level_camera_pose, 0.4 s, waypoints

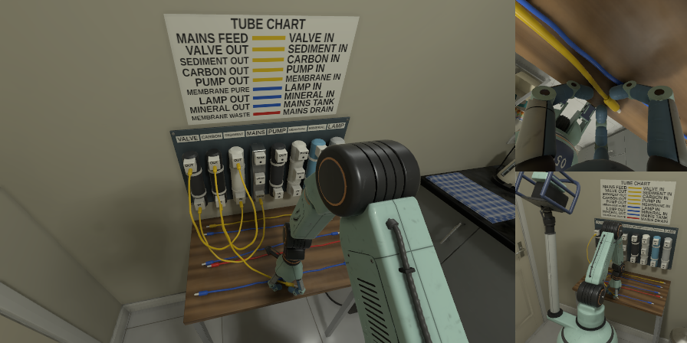R 97 737 315, -8 99 -15, 93 12 34, 26, tips 0 -21 133, 19 11 133, -18 11 133. Base. Head -8 36. Camera 1547, 0 59 81, 100 0 0
R524684329492599485593512534026t500500500i500500500m500500500 B500500500 E500500

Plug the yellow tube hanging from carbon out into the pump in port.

R525684329492599486593512534020t500505500i496497500m505497500
